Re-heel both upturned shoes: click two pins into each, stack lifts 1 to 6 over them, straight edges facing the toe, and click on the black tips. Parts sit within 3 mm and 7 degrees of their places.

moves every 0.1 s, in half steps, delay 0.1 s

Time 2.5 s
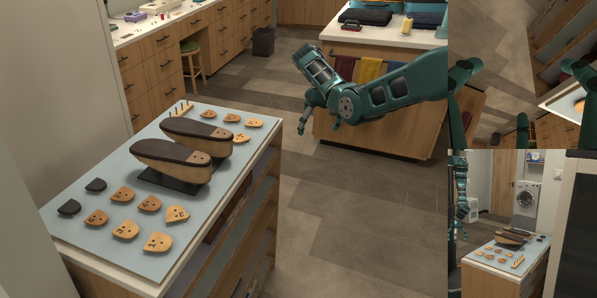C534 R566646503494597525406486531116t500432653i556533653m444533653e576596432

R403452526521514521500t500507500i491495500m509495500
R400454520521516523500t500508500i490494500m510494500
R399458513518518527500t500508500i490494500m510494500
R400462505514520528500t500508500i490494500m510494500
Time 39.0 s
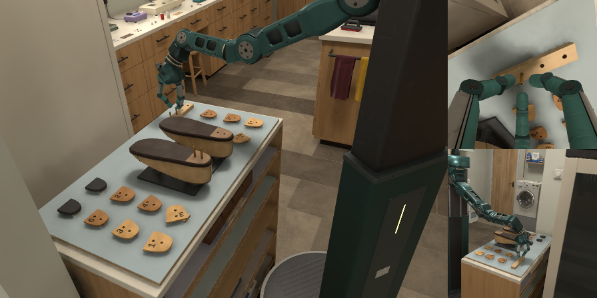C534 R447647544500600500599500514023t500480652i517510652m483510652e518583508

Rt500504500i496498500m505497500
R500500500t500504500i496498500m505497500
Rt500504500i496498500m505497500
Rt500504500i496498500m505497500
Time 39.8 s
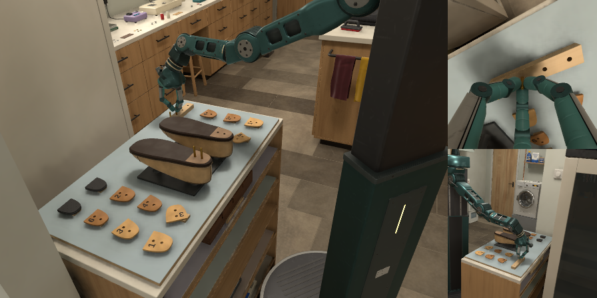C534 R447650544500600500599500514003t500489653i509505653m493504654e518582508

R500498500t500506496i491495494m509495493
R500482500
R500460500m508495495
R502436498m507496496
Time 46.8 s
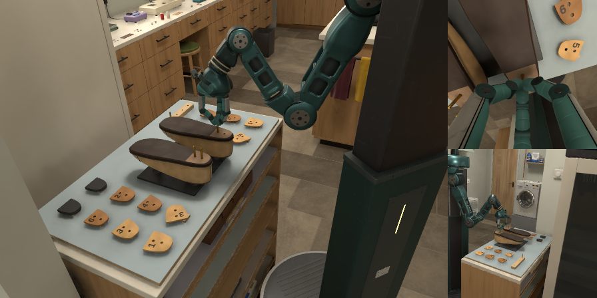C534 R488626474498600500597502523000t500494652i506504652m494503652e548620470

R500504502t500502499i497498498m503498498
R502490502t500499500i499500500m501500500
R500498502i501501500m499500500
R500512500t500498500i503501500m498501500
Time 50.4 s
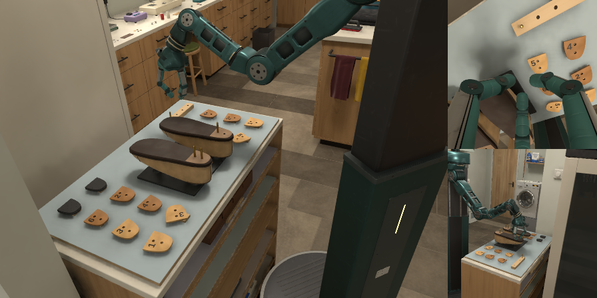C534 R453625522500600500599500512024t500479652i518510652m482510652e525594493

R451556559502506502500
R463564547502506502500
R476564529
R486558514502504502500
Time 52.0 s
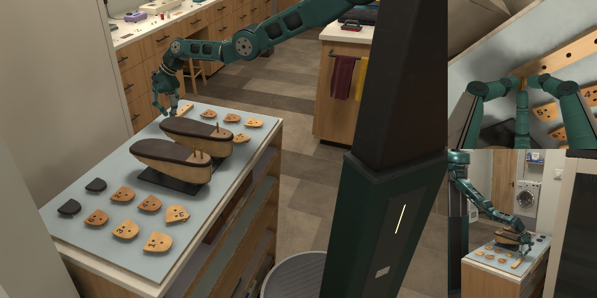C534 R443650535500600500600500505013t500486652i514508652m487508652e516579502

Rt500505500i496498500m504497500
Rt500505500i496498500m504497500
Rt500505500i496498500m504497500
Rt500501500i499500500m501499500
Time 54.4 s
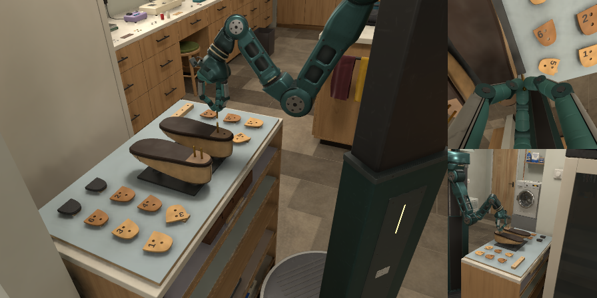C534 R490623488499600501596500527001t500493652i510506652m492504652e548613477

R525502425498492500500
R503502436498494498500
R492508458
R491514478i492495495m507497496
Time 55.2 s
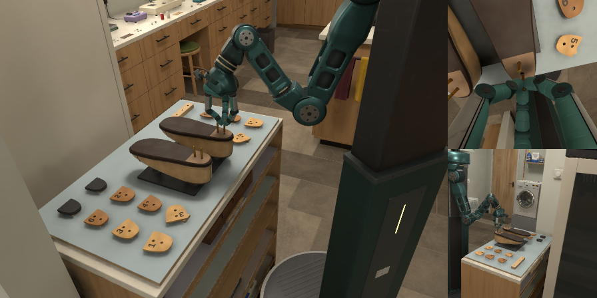C534 R493625472500600500595500532001t500493652i509505652m492505652e554615469

R500502498
R500504498
R500506498
R500508500m508497495
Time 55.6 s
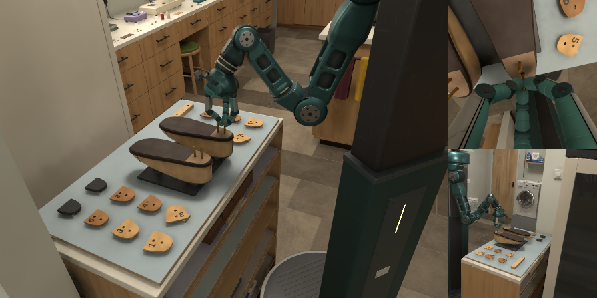C534 R493626472500600500595500532001t500493652i509505652m492505652e555616469

R500510500
R498508500m508497496
R498506500
hold
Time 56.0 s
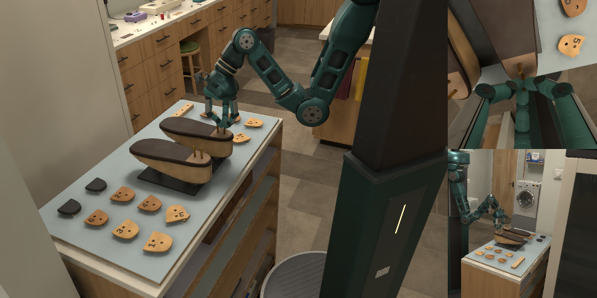C534 R493627472500600500595500532001t500494652i509505652m492505652e556616469

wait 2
Rt500502499i496498498m504498498
R500500500t500501500i499500500m501500500
Rt500499500i501500500m499501500
Rt500498500i501501500m498501500
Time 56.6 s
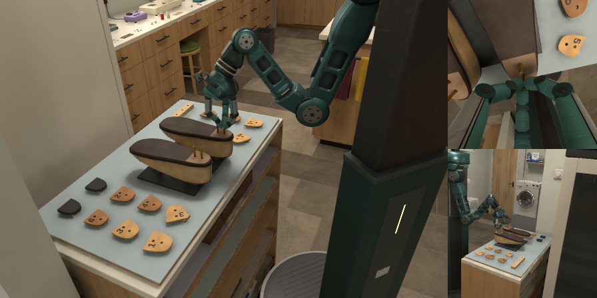C534 R493627472500600500595500532002t500493652i510506652m492505652e556616469

Rt500498500i502501500m498501500
R500498500t500497500i502501500m498501500
R502492500t500497500i503502500m497502500
R502486502t500495500i502501500m498501500
R502480502i501500500
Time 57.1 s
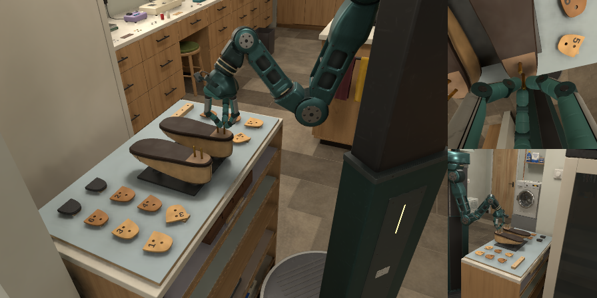C534 R493626472500600500595500532010t500489652i513507652m488507652e556616469

R500478502t500497500
R500486502
Rm499500500
hold
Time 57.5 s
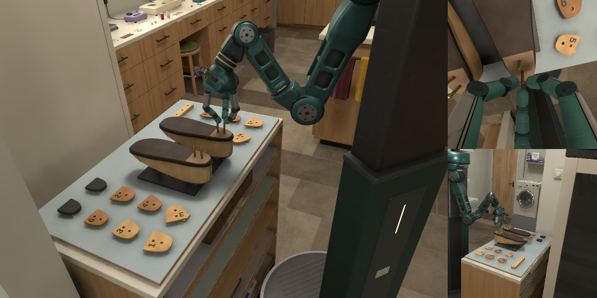C534 R493623472500600500595500532013t500485652i513508652m488507652e553615469

hold
R502500500t500504500i496498500m504498500
R502502500
Rt500505500i496498500m504498500
R500502500t500505500i496498500m504497500
R500502500t500504500i496498500m504498500
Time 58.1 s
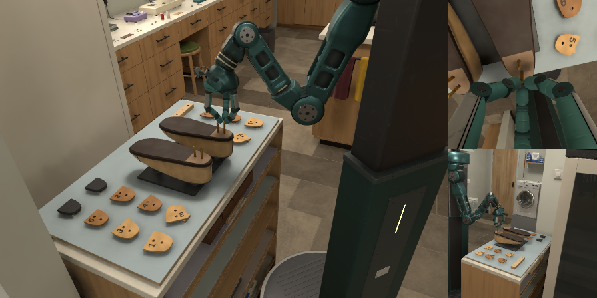C534 R494623472500600500595500532005t500489652i510506652m491505652e553615469

R500504500t500505500i496498500m504497500
R500508500i495497500m504498500
R500510500t500504498i495497497m505497497
R500512500t500506497i492495495m508495495
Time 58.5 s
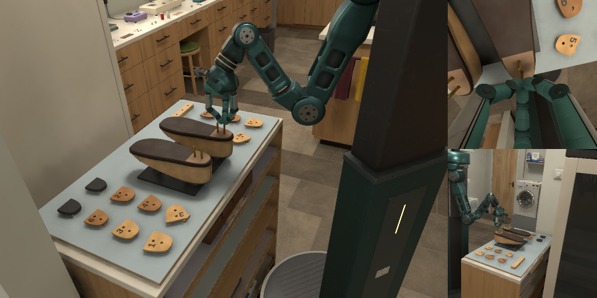C534 R494624472500600500595500532000t500493653i507504653m493504653e554615469

R500516500i493496495
R500518500
R500520500
R500520500
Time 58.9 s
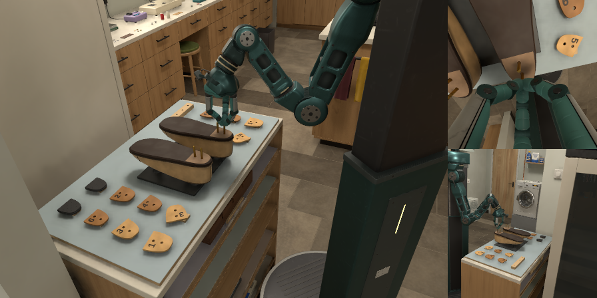C534 R494626472500600500595500532000t500495652i506504652m494503652e555616469

R500522500
hold
hold
hold
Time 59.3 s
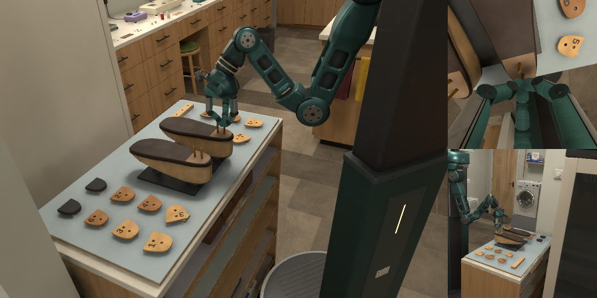C534 R493626472499600500595501532000t500495652i507504652m494503652e556616469

R502504502t500502499i496498498m504498498
R502488502t500499500i499500500m501500500
R500472500i501501500m499500500
R500462500t500498500i503502500m498501500
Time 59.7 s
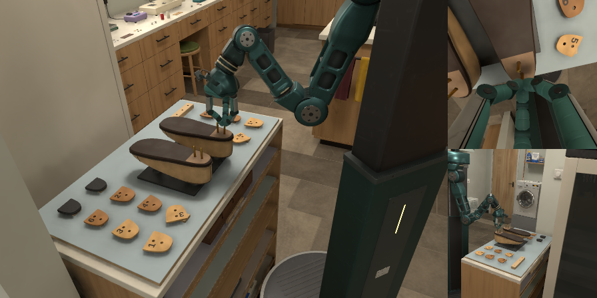C534 R494625472500600500595500532000t500494652i506503652m494503652e555616469

R502464500t500493500i507504500m494504500
R502472500t500487500i511506501m489506500
R500484500t500483500i515509501m486508500
Rt500482500i516509500m484509500
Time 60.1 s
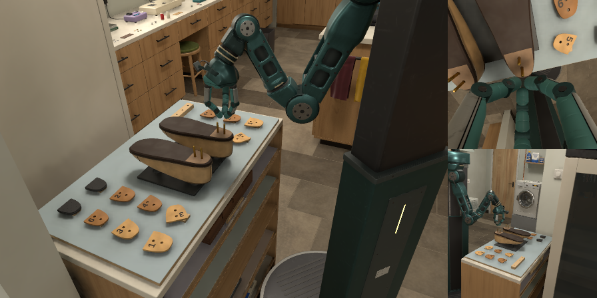C534 R494618472500600500595500532010t500487653i512507652m489506652e549614470

Rt500482500i517510500m483510500
Rt500487500i512507500m487508500
Rt500492500i507504500
hold
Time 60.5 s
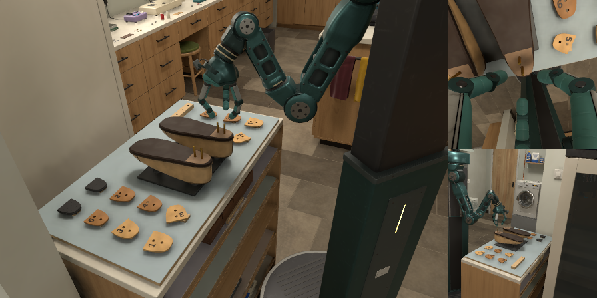C534 R493618472500600500595500532053t500465653i531518653m470517652e548613470

hold
B493500507
B481500521
B466499538
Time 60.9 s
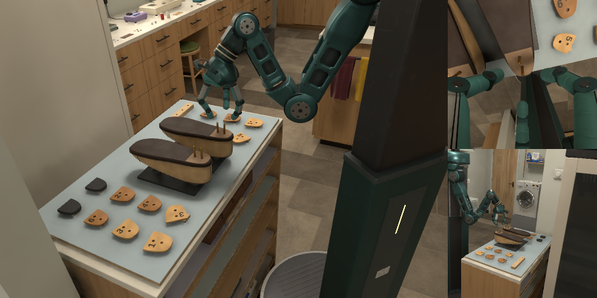C534 R494618471500600500595500533060t500462653i533519652m467519652e548613469

R504498486 B453498553
B444497562
B439496567
B439496567
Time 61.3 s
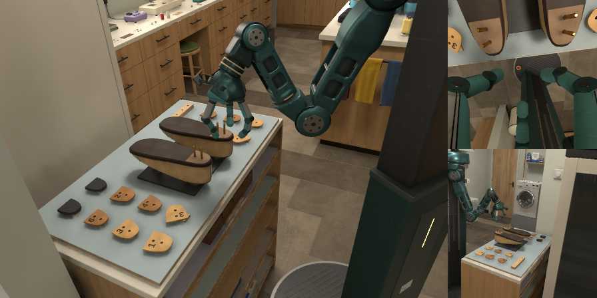C534 R499618441500600499589500546060t500462653i533519652m467519652e553613448

B442496563
B450497555
B460498543
B473499528
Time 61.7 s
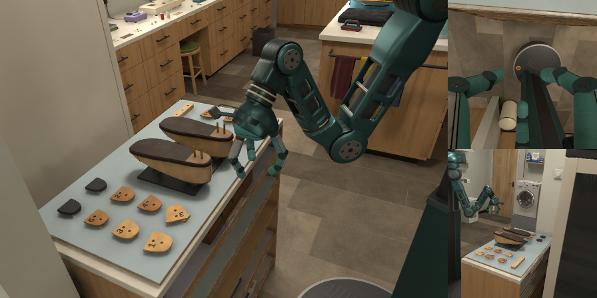C534 R511618406500600500580500560060t500462653i533519652m467519652e565613420

B488499512
R495502509
hold
hold
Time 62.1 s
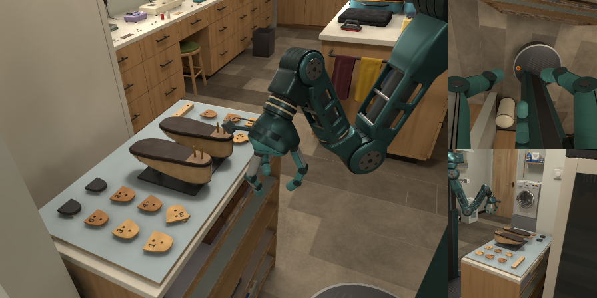C534 R519618393500600500576500566060t500462653i533519652m467519652e570613412

hold
hold
hold
hold
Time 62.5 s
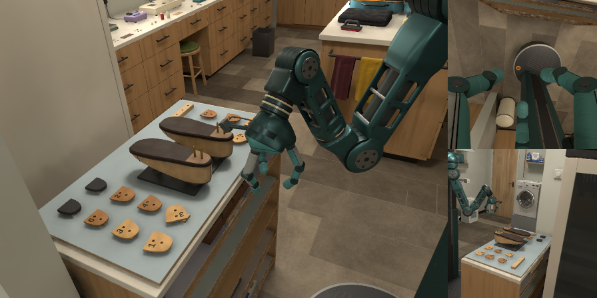C534 R518618394500600500576500565060t500462653i533519652m467519652e569613413

hold
hold
hold
B501500502
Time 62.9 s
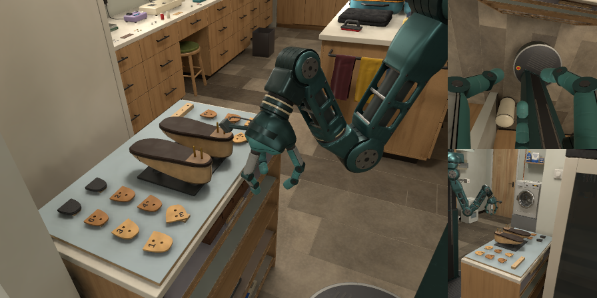C534 R518618394500600500576500566060t500462653i533519652m467519652e569613413

B504500510
B510500522
B516501536
R496502501 B521501549
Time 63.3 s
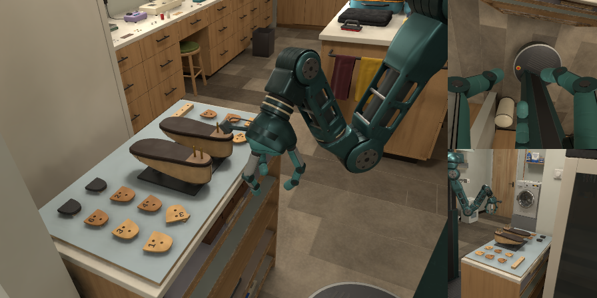C534 R518618392500600500574500567060t500462653i533519652m467519652e568613413

B525501559
B529502567
B532503576
B534503581
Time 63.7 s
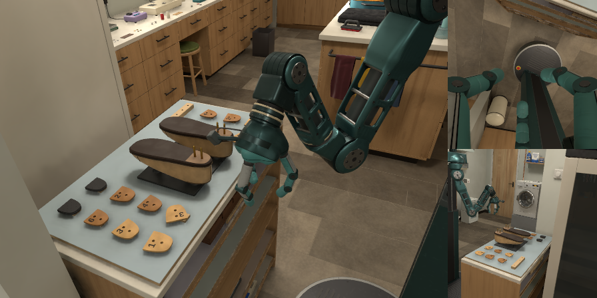C534 R512618385500600500563500578060t500462653i533519652m467519652e560613413

R498500500 B536503582
B537503582
B536503582
B534503579
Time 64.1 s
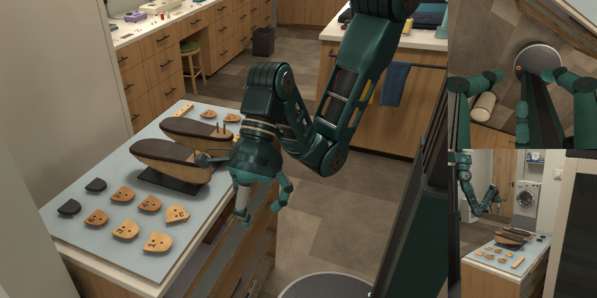C534 R508618371500600500543500590060t500462653i533519652m467519652e547613409

R502500498 B532503573
B530503566
B526503556
B521502545
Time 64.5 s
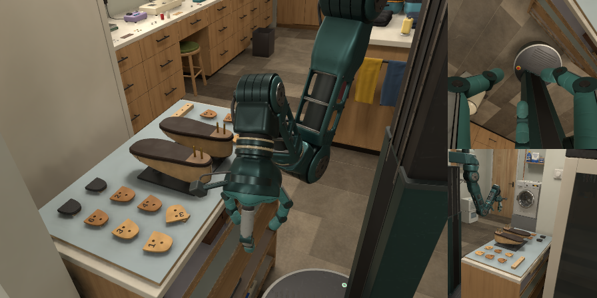C534 R507618358500600500522500597060t500462653i533519652m467519652e537613404

B516502533
B510501521
R502498502 B505501509
hold
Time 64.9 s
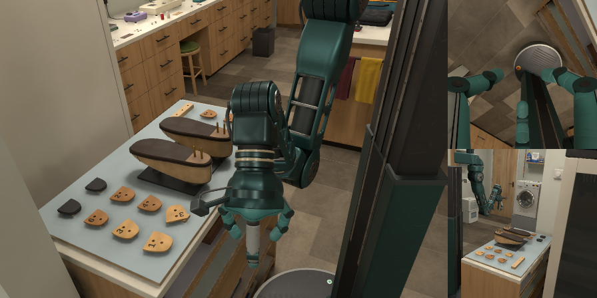C534 R507618352500600500512500599060t500462653i533519652m467519652e533613401

hold
hold
hold
R491500509500506500500t500499500i501501500m499501500 B500500500
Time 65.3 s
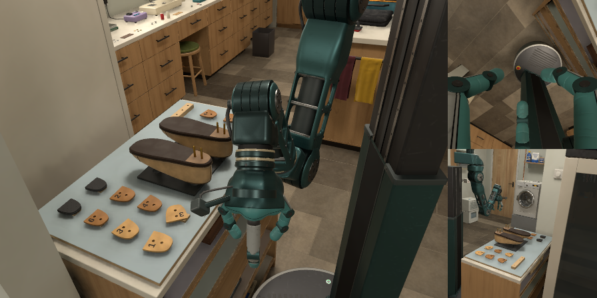C534 R507618352500600500512500599060t500462653i533519652m467519652e532613401

R479502521500514500500t500494500i505503500m495503500
R462502539500524502500
R447504555500530502500t500496500
R433504569500532500500
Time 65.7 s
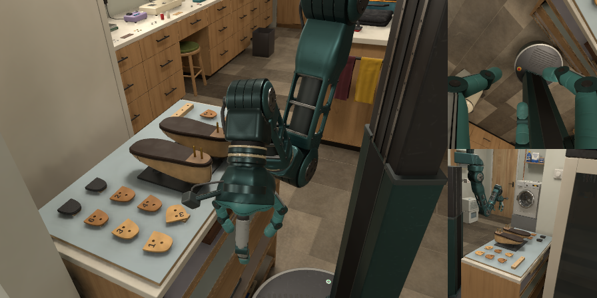C534 R504618355500600500518500598065t500459653i535520652m465520652e532614403

R424504578500530500500
R423506584500526500500
R425506586502522500500
R429506586502520500500
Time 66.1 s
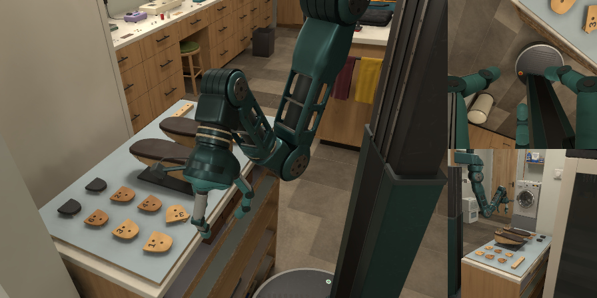C534 R488619372500600499542501591071t500456653i538522652m462522652e528615410

R432504589502518502500
R436506594502518502500
R441504596500518500500
R447504599500520500500
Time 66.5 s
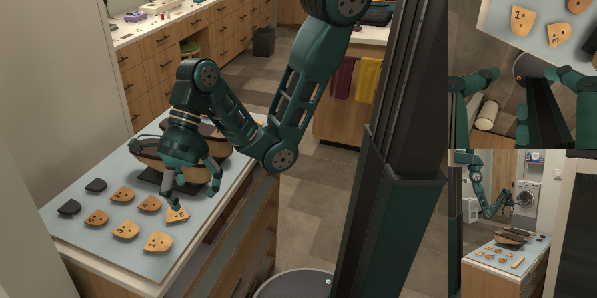C534 R473620391500600500554500584071t500456653i538522652m462522652e523614417

R453504602502520500500
R462506608502520500500
R470504609502522500500
R480504610502524502500
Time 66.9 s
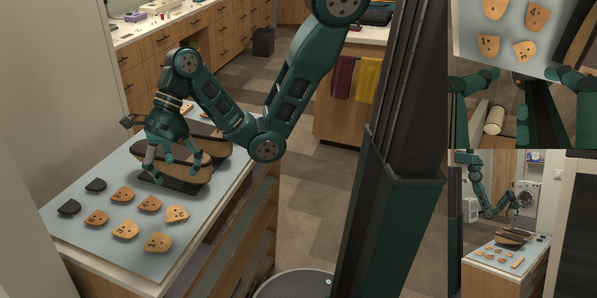C534 R464621410500600499564500576071t500456653i538522652m462522652e519613426

R488504611502524502500
R499504613502526500500
R508504612500528500500
R518504610500528500500
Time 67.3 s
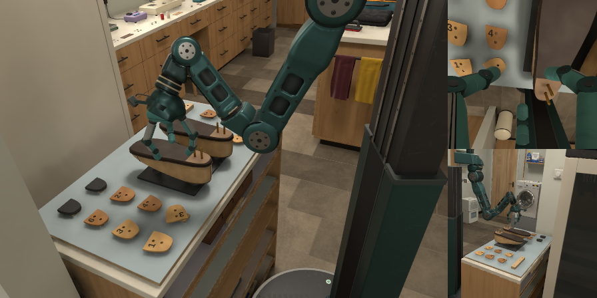C534 R461622437500600500578500562071t500456653i538522652m462522652e518612435

R526502609502530500500
R537502607502532500500
R545502604502532500500
R552502601502532498500
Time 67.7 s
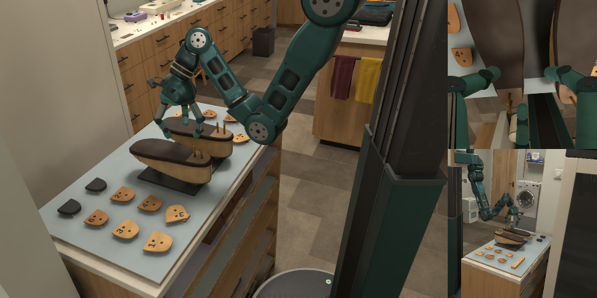C534 R466623460499600499590501543071t500456653i538522652m462522652e522612443

R556502597502534498500
R563500594500534500500
R567500591500532500500
R570500587502532498500
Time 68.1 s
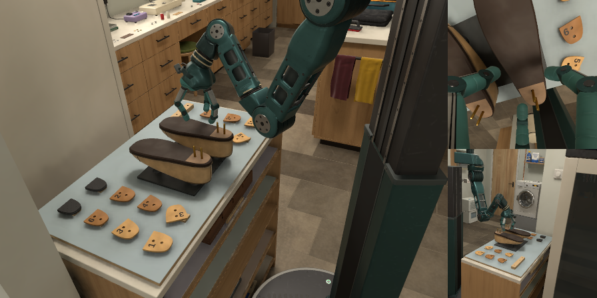C534 R479623481499600499598501520071t500456653i538522652m462522652e528612450

R574502586502530498500
R577502582502528498500
R579504580500524498500
R579512578500518500500
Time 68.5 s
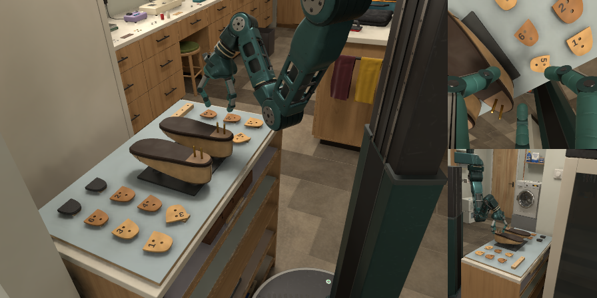C534 R495624500499600499600501498071t500456653i538522652m462522652e534611457

R575524578502512500500
R570544571502512498500
R562562562500512498500
R548580547500514500500
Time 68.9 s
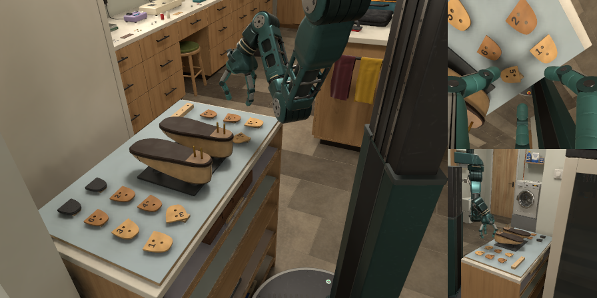C534 R511629516499600499599501487071t500456653i538522652m462522652e541610462

R533588535502516500500
R521584519502518498500
R511572510502516498500
R502552502502510500500
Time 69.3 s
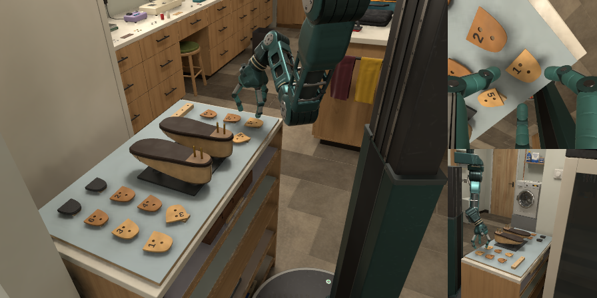C534 R519646524500600499597500475071t500456653i538522652m462522652e545612459

R500534500502504500500
R500518500
hold
hold
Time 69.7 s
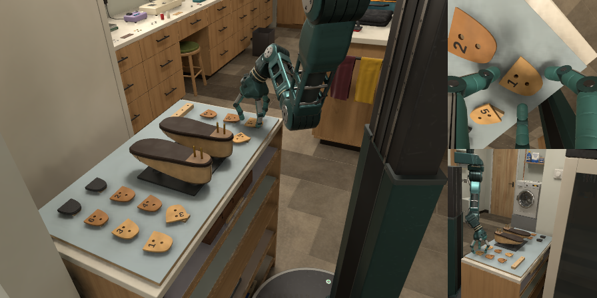C534 R520654524500600500596500471071t500456653i538522652m462522652e546613456

hold
hold
R498512500t500503500i498499500m502499500
R500524500t500509500i493496500m507496500
R500518500t500512500i490494500m510494500
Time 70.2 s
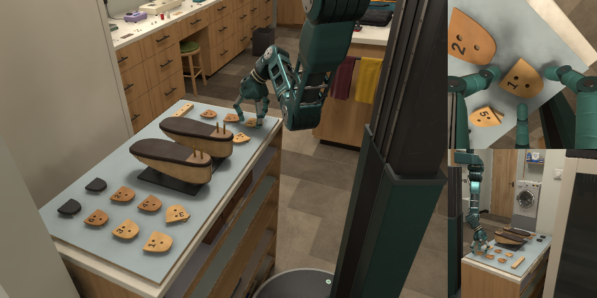C534 R519656524500600500596500471069t500458653i537522652m463521652e546613456

R500506500t500502500i499499500m501499500
Rt500505499i493496499m507496499
Rt500509497i488493496m512493496
Rt500515495i481489493m518489493
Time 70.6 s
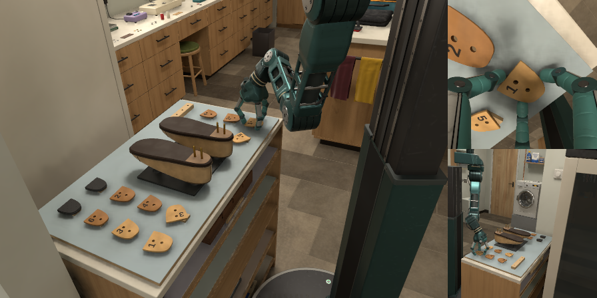C534 R520658524500600500596500471054t500466652i531518652m469518652e546613455

R500496500i483490494m517490494
R500480500
R500458500500502500500
R497432493
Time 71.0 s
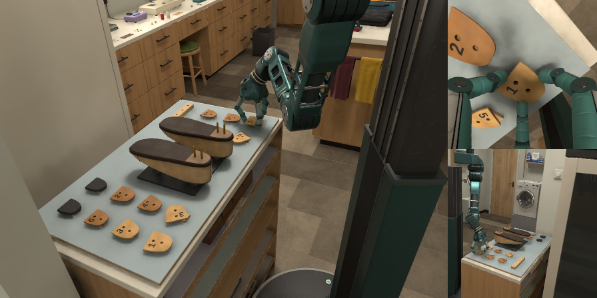C534 R520655524500600500596500471051t500468652i530517652m470517652e546613456

R494414487
R486406474500502500500
R478406460
R468420441
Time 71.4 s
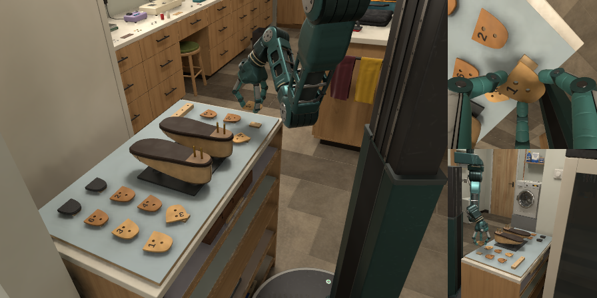C534 R518639522499600501595501470051t500468652i530517652m470517652e545612458

R462434428498502498500
R456454417
R451470410498502500500
R450486404498502500500
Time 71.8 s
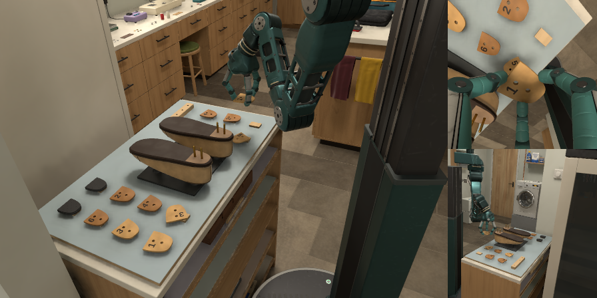C534 R509624505500600501595500468051t500468652i530517652m470517652e541613456

R450494404
R451500408498502500500
R454500414498502502500
R462500428500502502500
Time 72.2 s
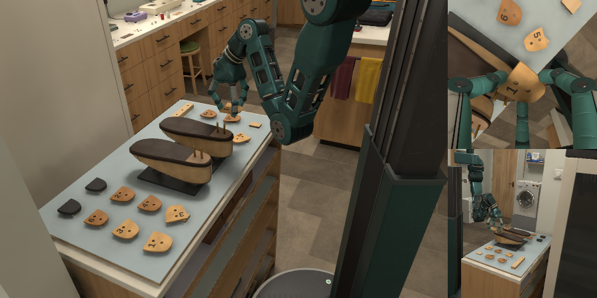C534 R498623485501600500594500467051t500468652i530517652m470517652e538616445

R468500441500502500500
R478500458
R486500472
R492500487
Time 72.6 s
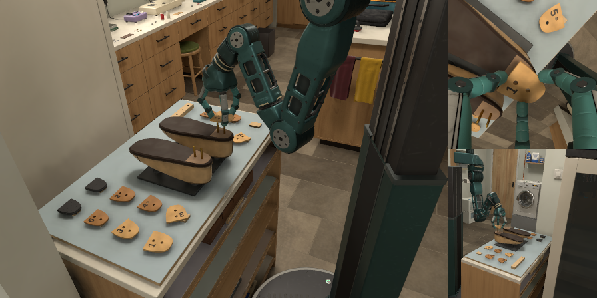C534 R492623474500600500594500466051t500468652i530517652m470517652e537617438

hold
hold
Rt500511497i483492494m517491494
Ri483492494m517491494
